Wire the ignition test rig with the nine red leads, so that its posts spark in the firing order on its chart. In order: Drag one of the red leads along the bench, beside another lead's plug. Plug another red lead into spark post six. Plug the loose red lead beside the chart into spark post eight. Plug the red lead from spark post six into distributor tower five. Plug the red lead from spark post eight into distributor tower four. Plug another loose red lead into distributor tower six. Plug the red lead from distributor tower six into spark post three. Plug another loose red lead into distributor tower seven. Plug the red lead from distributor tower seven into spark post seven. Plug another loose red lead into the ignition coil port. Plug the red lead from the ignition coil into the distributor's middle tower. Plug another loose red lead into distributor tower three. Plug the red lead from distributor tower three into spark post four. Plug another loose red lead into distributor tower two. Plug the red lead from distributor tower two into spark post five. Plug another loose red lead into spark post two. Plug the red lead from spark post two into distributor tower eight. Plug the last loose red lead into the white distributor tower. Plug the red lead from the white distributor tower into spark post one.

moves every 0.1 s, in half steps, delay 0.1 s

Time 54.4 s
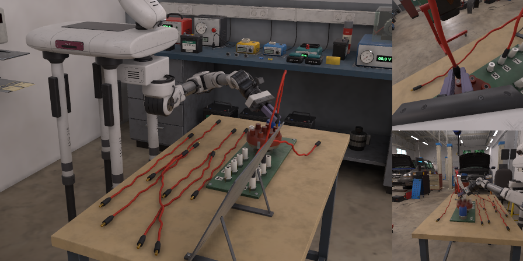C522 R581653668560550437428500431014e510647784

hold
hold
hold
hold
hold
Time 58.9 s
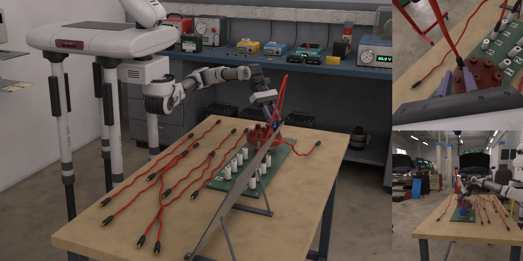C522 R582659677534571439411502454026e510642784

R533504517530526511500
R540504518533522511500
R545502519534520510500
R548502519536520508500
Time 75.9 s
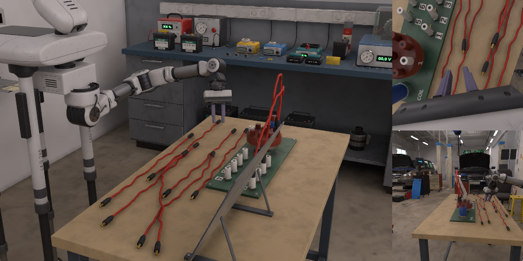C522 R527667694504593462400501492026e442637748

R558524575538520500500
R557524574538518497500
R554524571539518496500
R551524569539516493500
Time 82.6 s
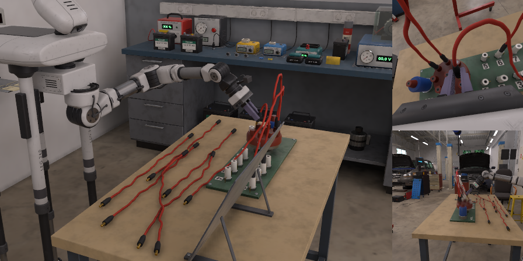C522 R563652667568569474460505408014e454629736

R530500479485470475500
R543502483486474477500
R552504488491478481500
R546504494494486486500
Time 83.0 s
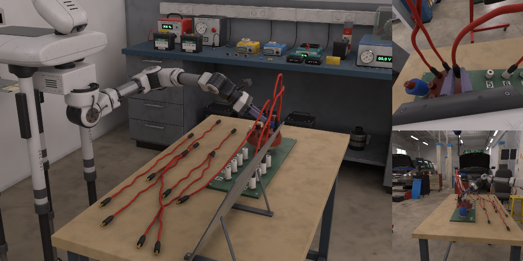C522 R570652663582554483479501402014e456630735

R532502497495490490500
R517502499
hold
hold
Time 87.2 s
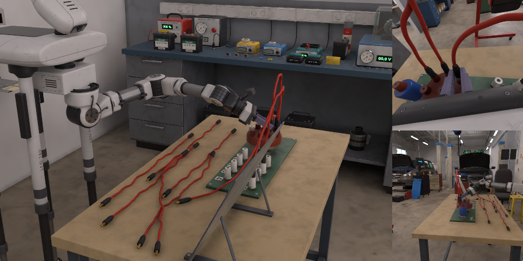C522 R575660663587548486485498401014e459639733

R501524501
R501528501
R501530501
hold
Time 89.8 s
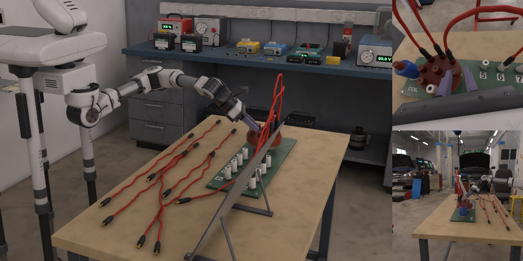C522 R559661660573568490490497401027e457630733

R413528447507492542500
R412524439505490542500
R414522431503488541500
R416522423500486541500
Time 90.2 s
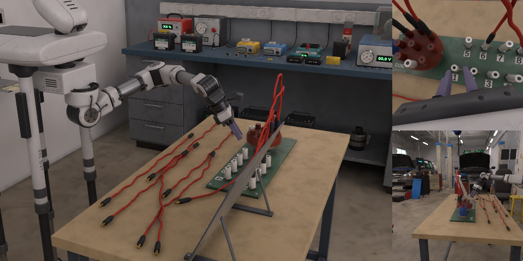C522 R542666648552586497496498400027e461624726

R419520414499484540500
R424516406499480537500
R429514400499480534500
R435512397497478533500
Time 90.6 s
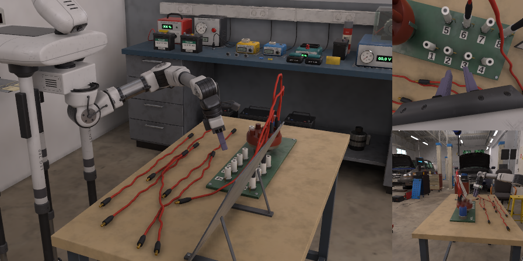C522 R526670630528596500509498400027e469621713

R437510394496478531500
R437510394496478531500
R439512395496478531500
R443516402491478533500
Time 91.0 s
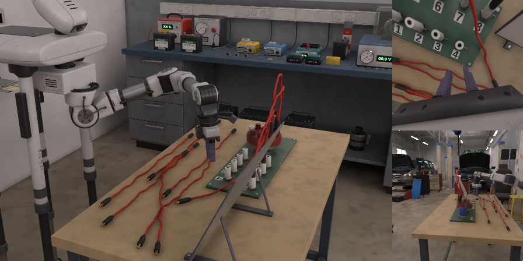C522 R514672609506600500524499403027e476622694

R448518409490480534500
R454520420487482535500
R457522428486484536500
R462524435484484535500
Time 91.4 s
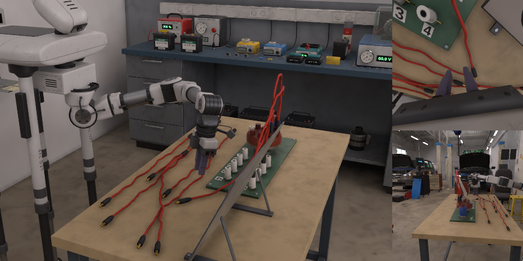C522 R504676591482598492537499407027e480628680

R465526441484486535500
R472526450486488530500
R479526461488488525500
R483518474492492517500
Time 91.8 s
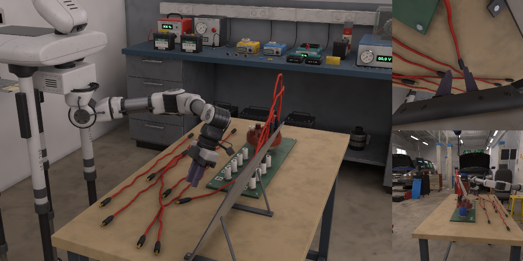C522 R498681580462590480546500411027e482638673

R488512484495496512500
R497506492497498506500
R500502497
hold
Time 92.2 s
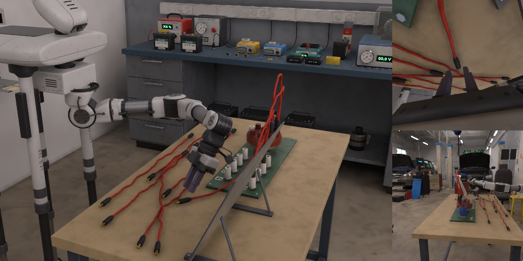C522 R496683577456587476548501413027e482642672

hold
hold
R494516497
R488532495497498500500
R486542492
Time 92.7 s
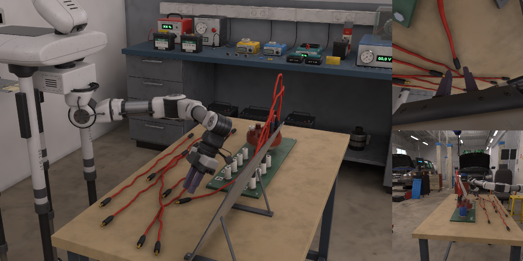C522 R495685577456587476548500413027e482643672

R487538493
R487530493
R488522495
hold
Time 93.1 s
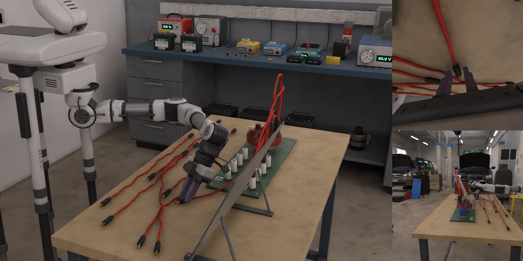C522 R492692575457587475549500413027e482647673

R499504499
Re500506503
R500500500500500500473
hold
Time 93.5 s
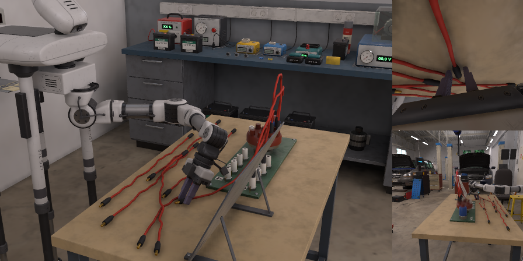C522 R492693575457587475549499413027e482647673

hold
hold
hold
hold
hold
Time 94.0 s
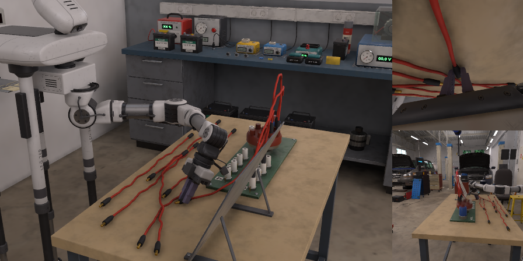C522 R492693575457587475549499413015e482648673

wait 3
R500490500501504496500
R501480501502510491500
R503468506504518484500
R509468511506522481500
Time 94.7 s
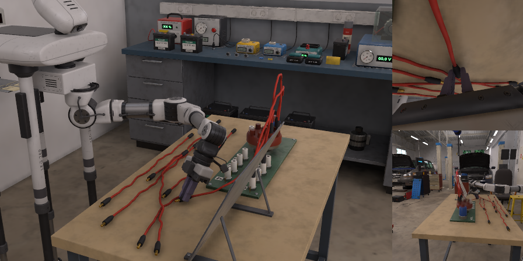C522 R492690575459588478545499411014e482646672

R513472518506528479500
R519482523508530477500
R522488529507530474500
R524490530509530473500
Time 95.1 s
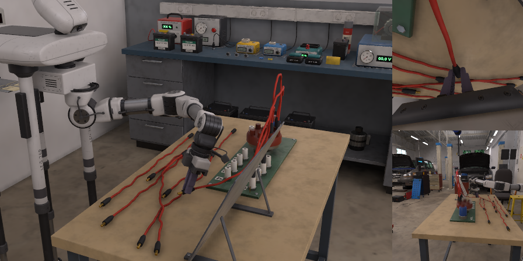C522 R495685579470595489527497404014e482639670

R527490536507528471500
R529490540506524467500
R532490545506520464500
R533486547504516463500e493474546
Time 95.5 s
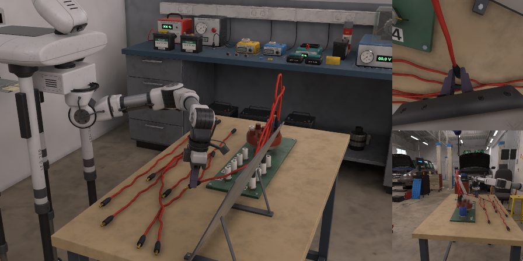C522 R500683586490599497509498400014e481632673

R536484549503512462500e491472551
R536484552500510462500
R536482552498510460500
R538482551497510462500
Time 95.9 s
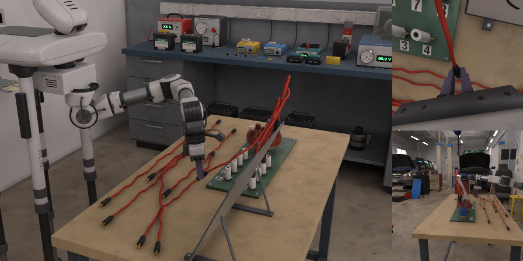C522 R507680597516599499500499400014e479626684

R539482546494514462500
R540482545494518465500
R540482542493520466500
R541482541492522468500
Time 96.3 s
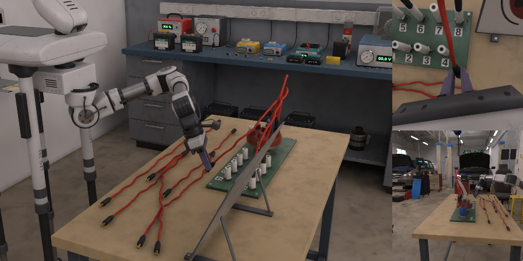C522 R515676606540591492489497401014e475622697

R541484538490526469500
R541484535489528471500
R540484534488528472500
R538482532488528472500
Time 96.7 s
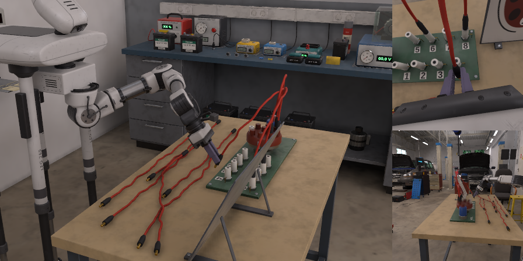C522 R523673614556580478471495405014e469623712

R538484532488528472500
R538484530489528474500
R536486525489528474500
R532488521489526474500
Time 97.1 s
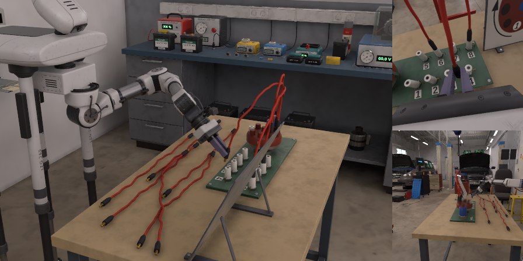C522 R531669620564566461452495412014e463630726

R525490517489524476500
R520492513491520481500
R514494508494514486500
R509496505497508492500
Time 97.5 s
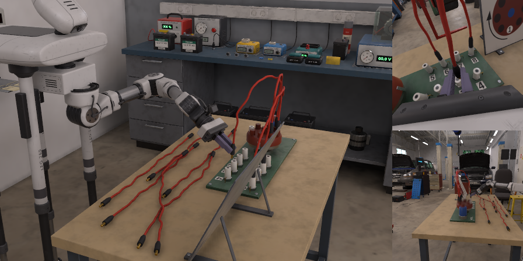C522 R536667624567552447438499421014e457637735

R504498504498504496500
hold
hold
hold
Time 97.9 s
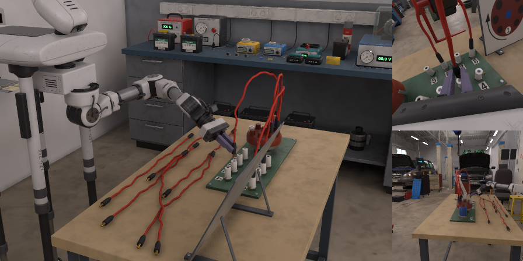C522 R536667624567550445436500423014e456639737

hold
hold
hold
hold
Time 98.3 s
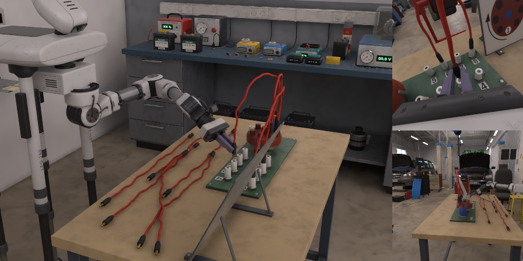C522 R536667624567550445436500423014e456639737

hold
hold
hold
hold
hold
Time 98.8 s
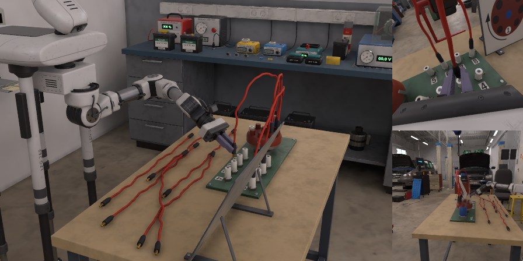C522 R536667624567550445436500423014e456639737

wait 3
R503512500
R506522503
R506526503
R501522501
R500518500
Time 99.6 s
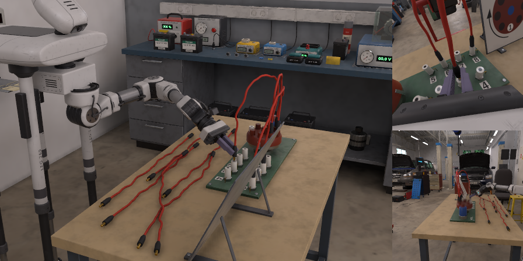C522 R537670624567550445436500423014e456642737

R500520500e501506499
R501526499
R501528499
R501526499
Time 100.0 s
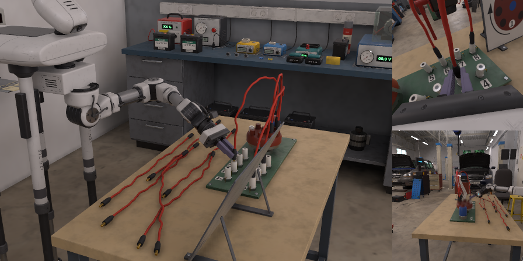C522 R537673625567550445436500423014e456643737

R501530499
R501530499
R501522499
R503512497
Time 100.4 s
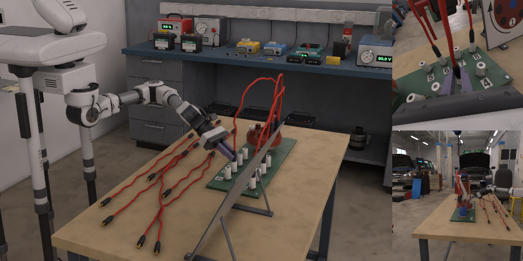C522 R537675625568548444436500423014e456647737

R503500497
R503498497
hold
hold
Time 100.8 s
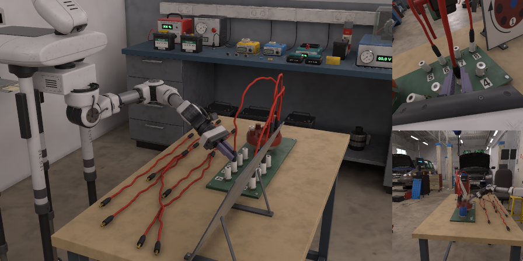C522 R537675625567550445436499423014e456645737

R501498499
hold
hold
R501498499500500500512
hold
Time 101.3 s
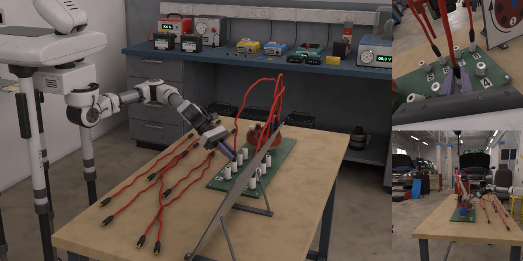C522 R537675625567550445436499423014e456644737

hold
hold
hold
hold
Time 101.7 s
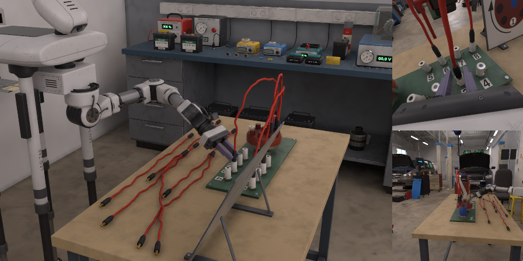C522 R537674624567550445436499423026e456644737

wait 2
R488490510
R471482522501502501500
R456482533509506505500e464446527
R451490536518510513500
R450498533525516517500
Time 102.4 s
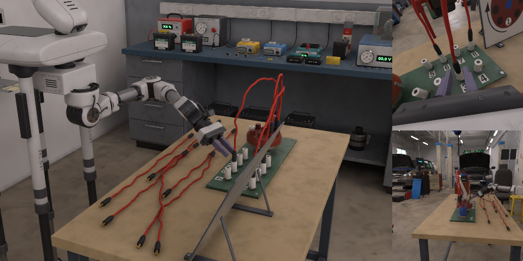C522 R532672628565552445435500424026e452640740

R453506530528518523500
R456512530529520524500
R457512529531520523500
R455510529531520523500
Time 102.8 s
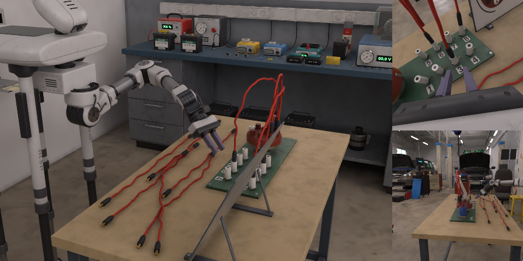C522 R523673634551570449427504432026e447624741

R455508529531520523500
R455508529529520524500
R456508530529520524500e514502488
R457508532531520523500e519514488
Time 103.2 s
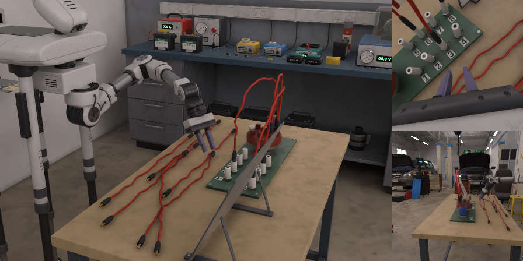C522 R514674640532586460417505444026e446619739

R457508532531520523500e519506485
R460506531531522520500
R463504531528526517500
R470502532526532513500e511498488
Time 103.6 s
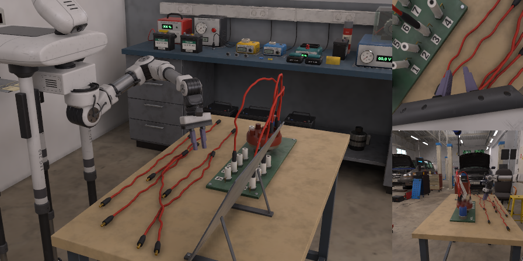C522 R505676646514596475410502457026e449619737

R476498532522534509500e515522495
R480498531520536508500e514522497
R483498528520536505500
R483502525523536502500
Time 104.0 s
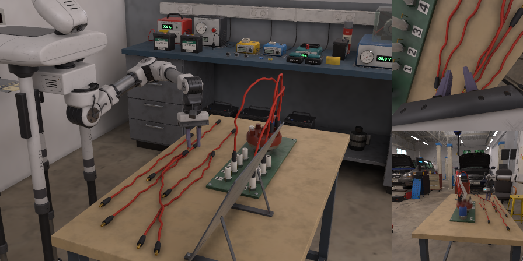C522 R500676652503599489402500479026e451621736

R483504525524534498500
R483506525527532495500
R483506525529530495500
R483506522529530495500
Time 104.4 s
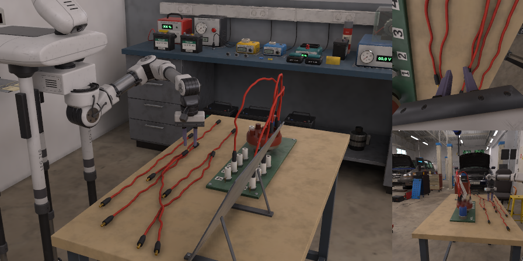C522 R496677657503600504400503503026e452618734

R485506522529530495500e509494487
R485508522528530493500e514510491
R487510520528530493500e512508492
R487512520528530493500
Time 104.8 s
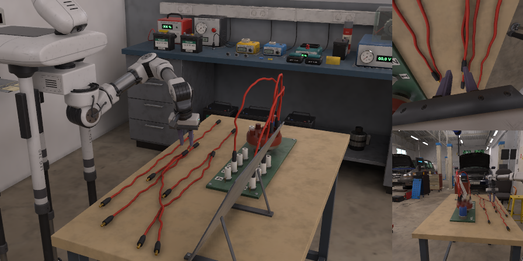C522 R493678662510597523403504524026e453616731

R488512519529528495500
R491510516527524495500
R493508513521520495500
R496506510514516497500
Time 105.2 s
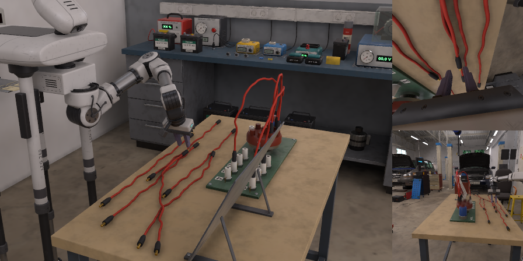C522 R491681665520590539410501543026e454613728

R497504506508510500500
hold
R500500500
hold
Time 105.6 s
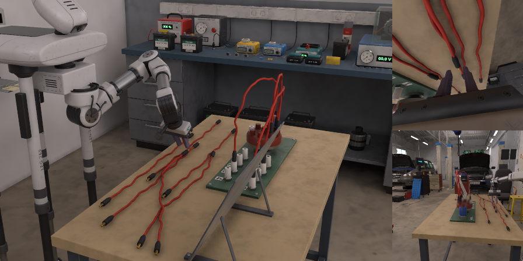C522 R490681667524587543413499550026e455612727

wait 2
R501516501500496497496
R504532504500494497500
R505540507500494497500
R506536508500494500500
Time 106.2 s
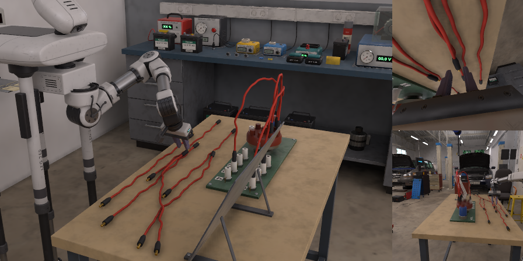C522 R490684667524587544412500548024e456613727

R505528510
R505520510
R503510506
hold
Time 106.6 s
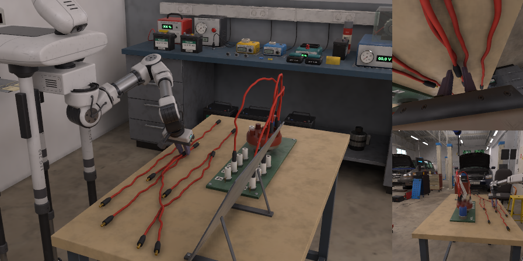C522 R491690669523587545411500546022e457616727

hold
R500500500500500500478
hold
hold
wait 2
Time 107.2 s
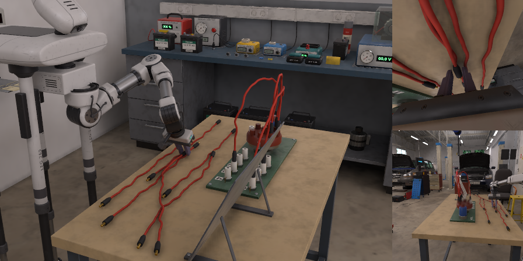C522 R492691669523587545411500546017e457616727

hold
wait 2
R500482500497496500500
R503464500492488500500
R516450504487480502500
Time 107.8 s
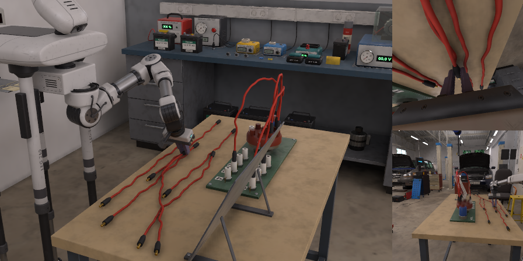C522 R492689669522587544410501544014e456616727

R529450507485474502500
R543452510482468502500
R551454512479464502500
R556456513479464502500
